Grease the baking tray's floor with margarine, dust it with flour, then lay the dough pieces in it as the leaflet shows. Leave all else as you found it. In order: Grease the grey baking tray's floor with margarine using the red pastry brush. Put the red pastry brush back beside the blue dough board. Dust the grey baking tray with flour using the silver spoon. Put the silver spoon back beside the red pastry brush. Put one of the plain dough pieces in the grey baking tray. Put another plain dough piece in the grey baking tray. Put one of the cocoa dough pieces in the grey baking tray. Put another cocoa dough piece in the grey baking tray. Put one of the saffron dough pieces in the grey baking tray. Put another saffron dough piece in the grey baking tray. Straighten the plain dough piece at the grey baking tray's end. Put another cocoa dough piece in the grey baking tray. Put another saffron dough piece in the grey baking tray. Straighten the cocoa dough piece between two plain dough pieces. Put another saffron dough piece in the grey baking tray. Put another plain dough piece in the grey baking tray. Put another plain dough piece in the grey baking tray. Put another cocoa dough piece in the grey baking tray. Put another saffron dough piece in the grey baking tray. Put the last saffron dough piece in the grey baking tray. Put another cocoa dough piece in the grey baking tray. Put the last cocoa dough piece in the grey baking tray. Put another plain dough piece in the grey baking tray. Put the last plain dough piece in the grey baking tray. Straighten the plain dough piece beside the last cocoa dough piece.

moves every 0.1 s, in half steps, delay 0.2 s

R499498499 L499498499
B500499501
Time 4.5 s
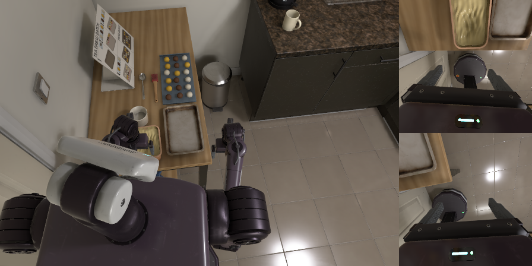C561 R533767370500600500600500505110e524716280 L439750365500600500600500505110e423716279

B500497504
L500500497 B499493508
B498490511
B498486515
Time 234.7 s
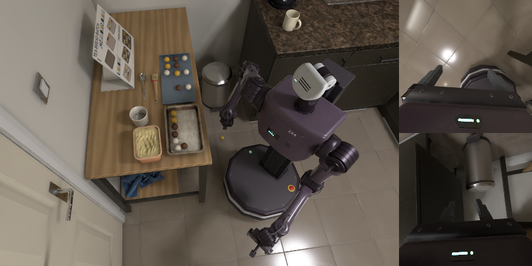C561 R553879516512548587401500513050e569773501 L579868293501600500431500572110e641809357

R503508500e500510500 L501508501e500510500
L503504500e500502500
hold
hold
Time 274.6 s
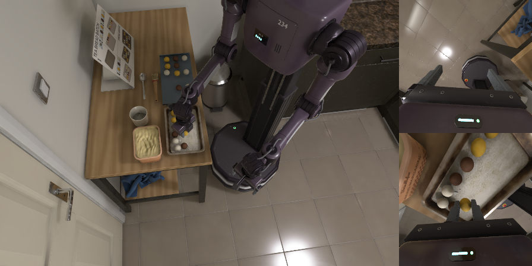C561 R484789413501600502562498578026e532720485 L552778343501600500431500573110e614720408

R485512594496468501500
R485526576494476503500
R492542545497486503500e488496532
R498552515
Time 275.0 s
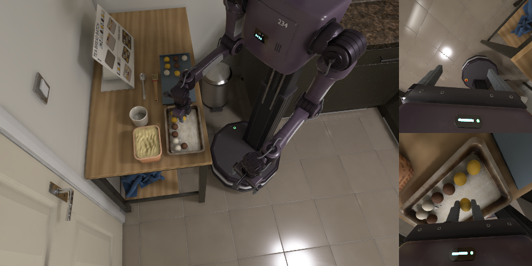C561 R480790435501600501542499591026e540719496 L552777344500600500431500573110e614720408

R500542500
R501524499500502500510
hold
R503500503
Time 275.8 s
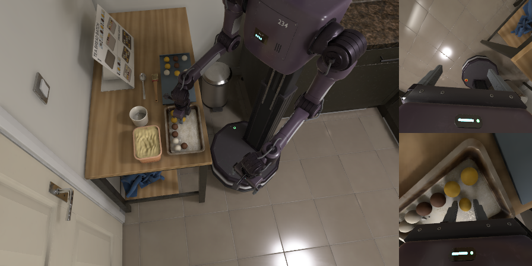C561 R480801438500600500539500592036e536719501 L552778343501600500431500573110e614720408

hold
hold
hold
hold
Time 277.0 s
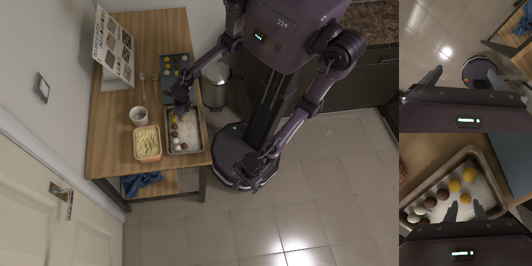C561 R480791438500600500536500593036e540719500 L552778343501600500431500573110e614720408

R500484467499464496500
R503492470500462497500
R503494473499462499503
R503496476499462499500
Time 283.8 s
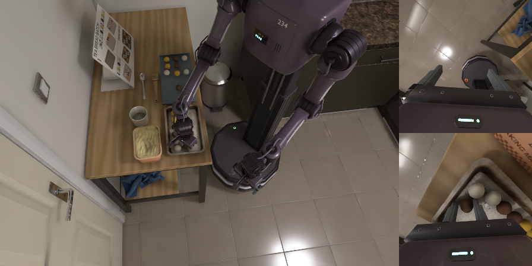C561 R486800397500600500423500564036e513714474 L552778343501600500431500573110e614720408

hold
hold
hold
hold
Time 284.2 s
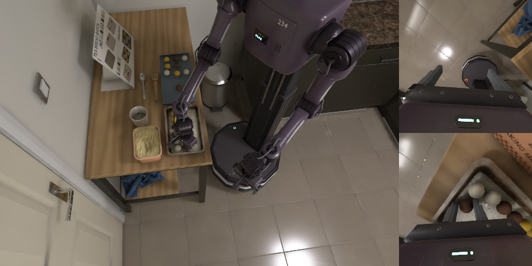C561 R486800397500600500423500564036e513714474 L552778343501600500431500573110e614720408

hold
hold
hold
hold
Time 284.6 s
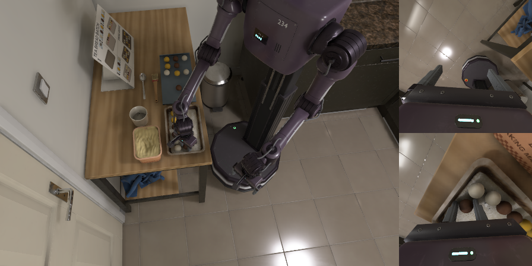C561 R486800397500600500423500564036e513714474 L552778343501600500431500573110e614720408

hold
hold
hold
hold
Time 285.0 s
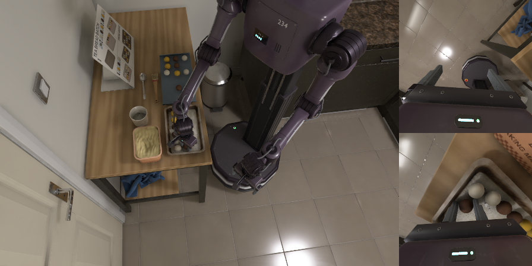C561 R486800397500600500423500564036e513714474 L552778343501600500431500573110e614720408

hold
hold
hold
hold
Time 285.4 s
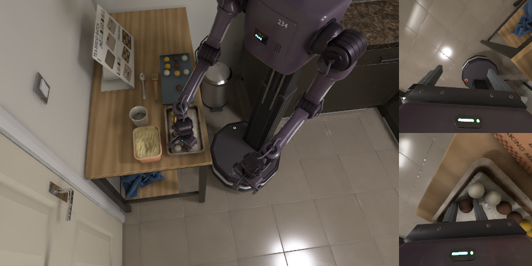C561 R486800397500600500423500564036e513714474 L552778343501600500431500573110e614720408

hold
hold
hold
hold
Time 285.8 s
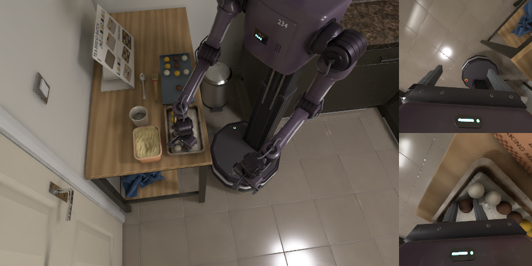C561 R486800397500600500423500564036e513714474 L552778343501600500431500573110e614720408

hold
hold
hold
hold
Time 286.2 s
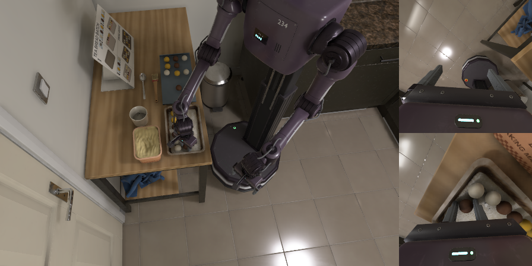C561 R486800397500600500423500564036e513714474 L552778343501600500431500573110e614720408

hold
hold
hold
hold
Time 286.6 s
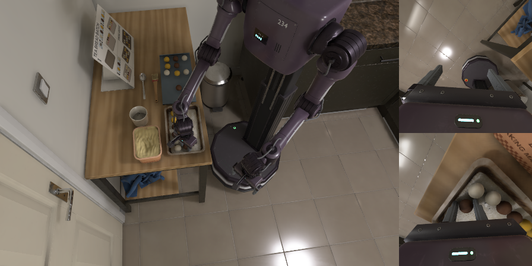C561 R486800397500600500423500564036e513714474 L552778343501600500431500573110e614720408

hold
hold
hold
hold
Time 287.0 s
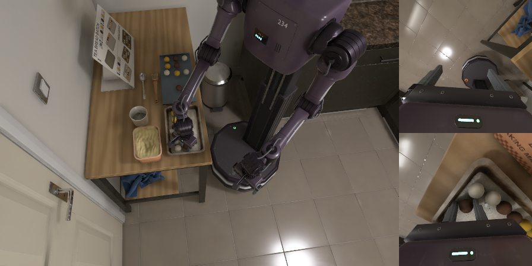C561 R486800397500600500423500564036e513714474 L552778343501600500431500573110e614720408

hold
hold
hold
hold
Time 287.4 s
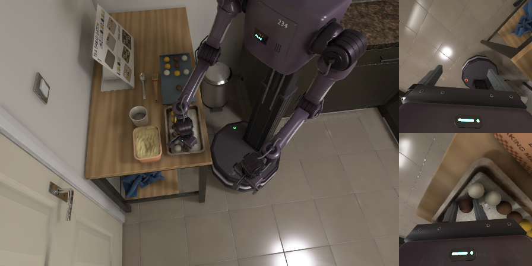C561 R486800397500600500423500564036e513714474 L552778343501600500431500573110e614720408

hold
hold
hold
hold
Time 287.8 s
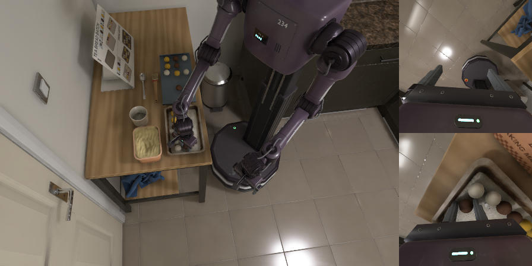C561 R486800397500600500423500564036e513714474 L552778343501600500431500573110e614720408

hold
R500498503
R498490504
R500462503
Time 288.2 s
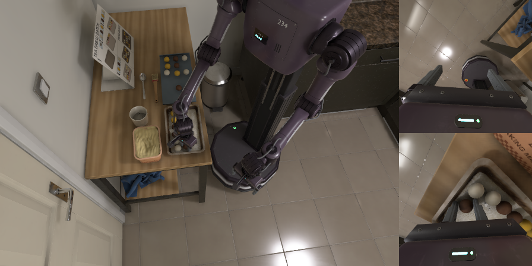C561 R486800397500600500423500564036e513714474 L552778343501600500431500573110e614720408

R500434508501502501500
R492430539507510505500
R485446576511520506508
R478466598515528508500
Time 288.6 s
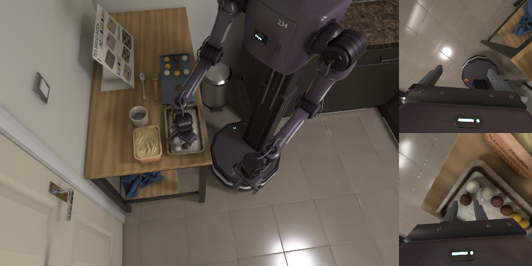C561 R485791398499600501424499565036e515716476 L552778343501600500431500573110e614720408

R473482610518532508500 L500498503
R473490613514530506500
R473492610511530503500
R476494608508530503500
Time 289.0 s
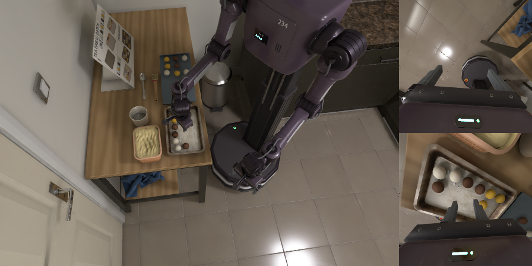C561 R480784420495599512440487579044e525719485 L552778343500600500431500573110e614720408

R476494608505528503500
R476494608503528500500
R477494606501528499500e533500513
R477496606500528500500e529500509
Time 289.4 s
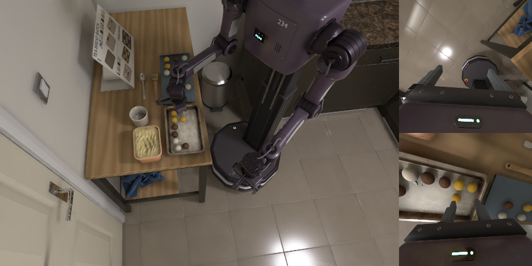C561 R474782444497598518459483589044e533719496 L552778343501600500431500573110e614720408

R476496605500528500500e527500506
R475496603499528499500
R475496603497526500500
R477496604497526500500
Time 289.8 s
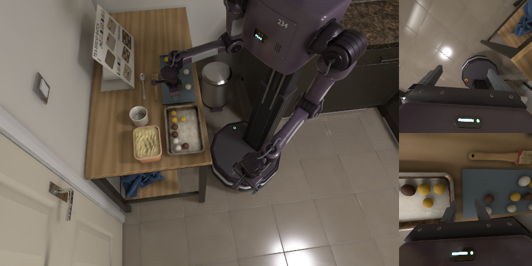C561 R468782468502599517479484596044e541719498 L552778343501600500431500573110e614720408

R477494604497526500500
R475494603496526501500
R475496603496526501500
R476496605496526501500
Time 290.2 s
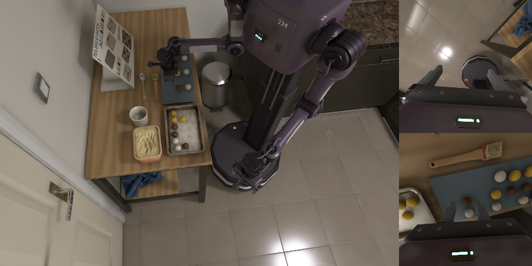C561 R463781491505599513499487599044e544719495 L552778343501600500431500573110e614720408

R476496605496526504500
R476496602496526504500
R477496604494524505500
R476496605494524508500
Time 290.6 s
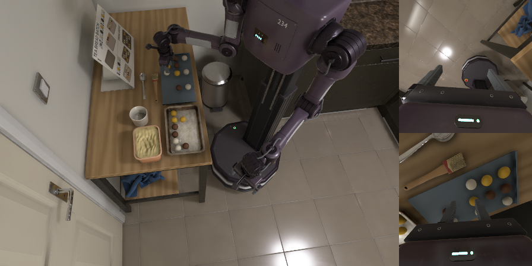C561 R457781514506600508519491598044e538720493 L552778343501600500431500573110e614720408

R479502602495524507500
R482520594495522507500e467486559
R484534578495518507500
R492524548498510504500
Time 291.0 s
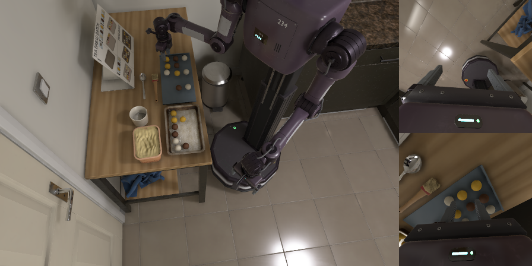C561 R452782537503600502538498593044e528719498 L552778344501600500431500573110e614720408

R499506514
R504498499
R503498497501500501500
hold
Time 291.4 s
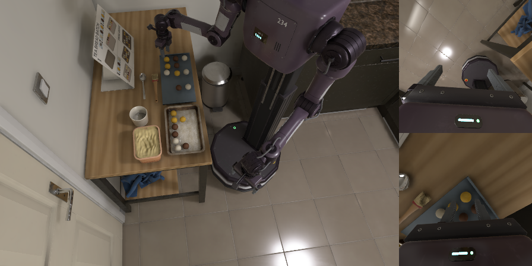C561 R450786546500600500544500590044e524716507 L552777344501600500431500573110e614720408

R503506500
R503538500
R506568500
R507560502
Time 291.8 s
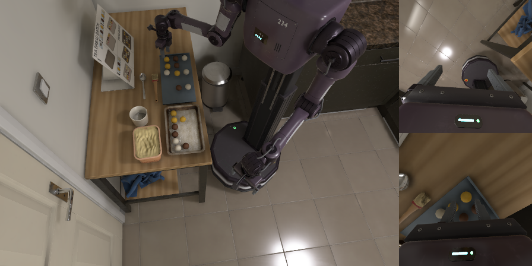C561 R450788545500600500544500590044e525716507 L552778344501600500431500573110e614720408

R506534500
R503512500
hold
hold
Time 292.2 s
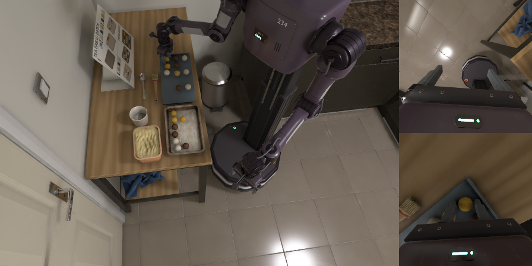C561 R451799546500600500544500590044e526715512 L552777344501600500431500573110e614720408

R503498500500500500481
hold
hold
hold
hold
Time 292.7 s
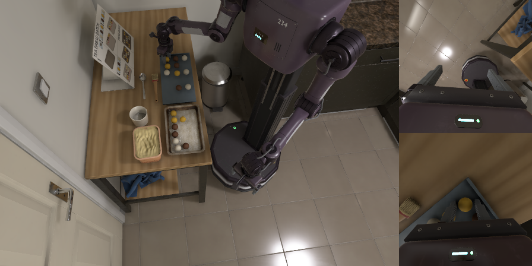C561 R451799546500600500544500590044e526715513 L552777344501600500431500573110e614720408

hold
hold
hold
hold
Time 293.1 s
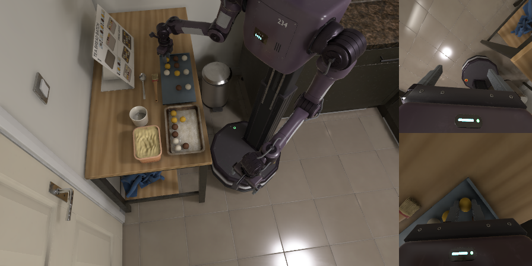C561 R451799546500600500544500590027e526715513 L552778344501600500431500573110e614720408

hold
hold
R503498497
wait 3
R503464500
R503432495
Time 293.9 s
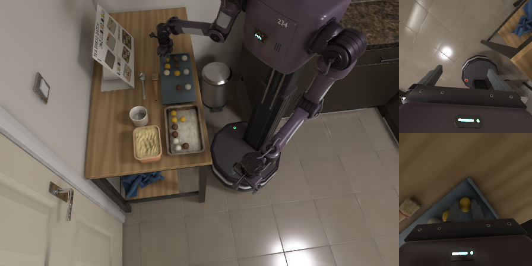C561 R451800545500600500544500590027e526715512 L552778344501600500431500573110e614720408

R511434461501502499500
R521454425504504496500
R525476402507504496500
R524492395507504496500
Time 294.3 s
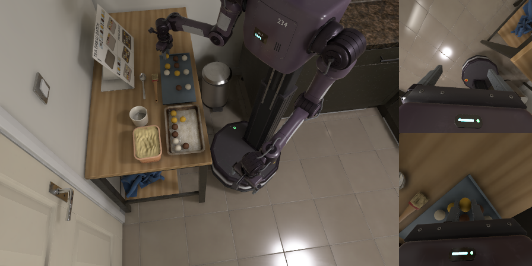C561 R451789542500600501544499590027e528717506 L552777344501600500431501573110e614720408

R526500394506504495500
R527502395506504495500
R527502395504504496500
R526502394503506497500
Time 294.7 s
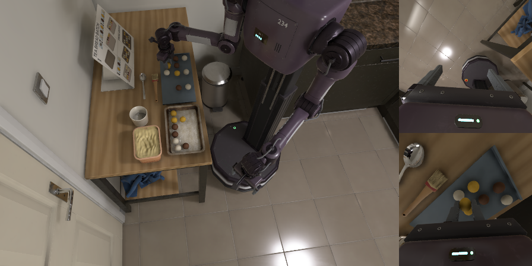C561 R456786519504600506547493588027e538719497 L552778343501600500431500573110e614720408

R526502394503506497500
R528502397501506499500
R528502397501506501500
R528502397501508501500
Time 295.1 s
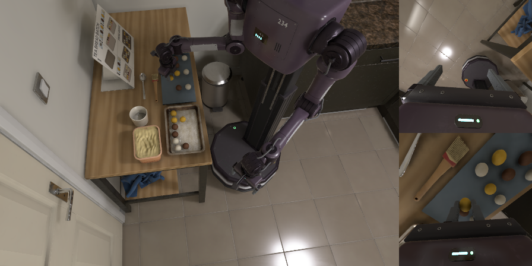C561 R462787496507599510550488586027e545719497 L552778344501600500431500573110e614720408

R528502397499508501500
R528502397496508504500
R530502395496510504500
R530500395496510504500
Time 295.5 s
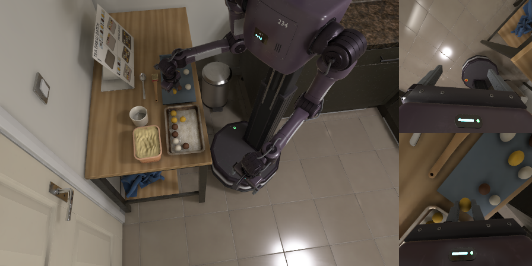C561 R467788472506599510555488582027e546718498 L552778343501600500431500573110e614720408

R528498394496508504500
R530496395496506504500
R528494397494506503500
R528494397493506504500
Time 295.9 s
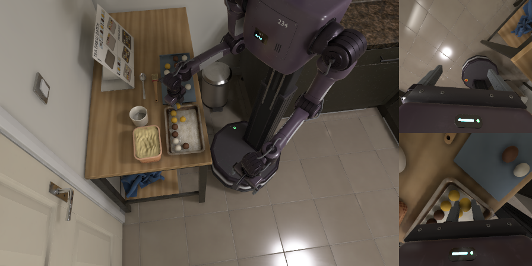C561 R474788449504600507561492579027e543719497 L552778343501600500431500573110e614720408

R530494395493506504500
R528494397494506503500
R527508401494504503500
R523524415494504503500e463498455
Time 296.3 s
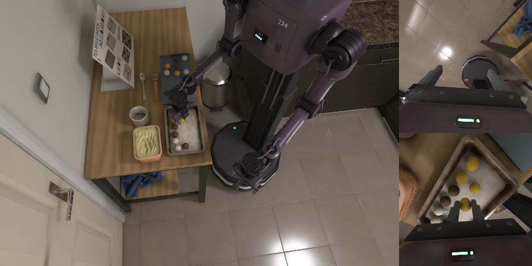C561 R480787425501600503565497576027e537720492 L552778343501600500431500573110e614720408

R514518453e476498473
R505504488
hold
hold
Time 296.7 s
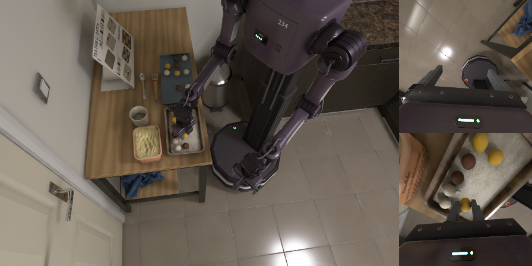C561 R484791407500600501568500574027e531719483 L552778343501600500431500573110e614720408

hold
hold
R499500501
R499500501
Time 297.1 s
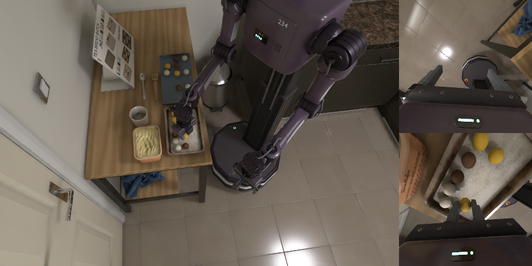C561 R484790407500600500568500574027e531719483 L552778344501600500431500573110e614720408

R500500503
hold
hold
hold
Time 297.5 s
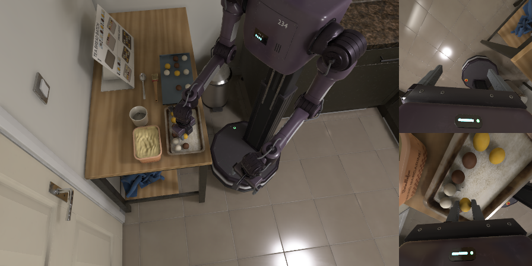C561 R484791407500600500568500574027e531719483 L552778343501600500431500573110e614720408

hold
hold
hold
hold
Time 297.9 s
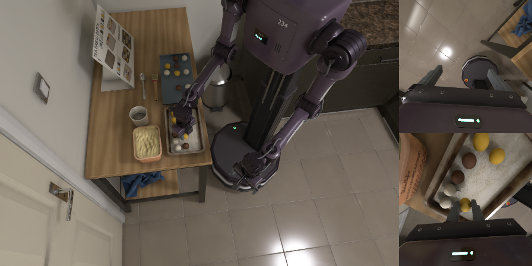C561 R484791407500600500568500574027e531719483 L552778343501600500431500573110e614720408

hold
hold
R501528501
R501554501
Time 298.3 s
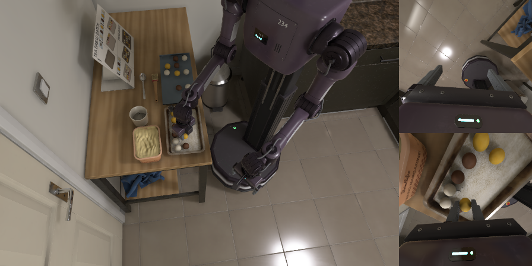C561 R484791407500600500567500574027e531719483 L552778343501600500431500573110e614720408

R500548503
R500526503500500500509
R501510501
hold
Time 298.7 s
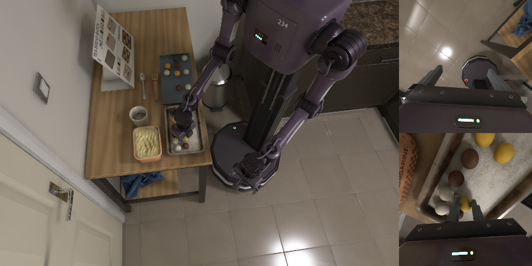C561 R484799407500600500568500574027e529719482 L552778343501600500431500573110e614720408

hold
hold
hold
hold
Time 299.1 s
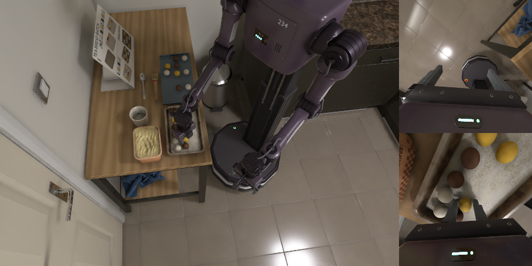C561 R484801407500600500567500574036e529719481 L552778343500600500431500573110e614720408

hold
hold
hold
R501462501
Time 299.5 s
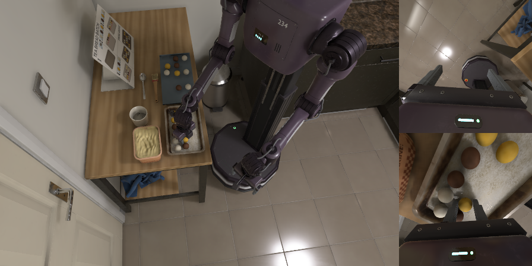C561 R484801407500600500567500574036e529719481 L552778343501600500431500573110e614720408

R500428508
R492432542503504500500
R483454577504508499508
R475476598506510497500
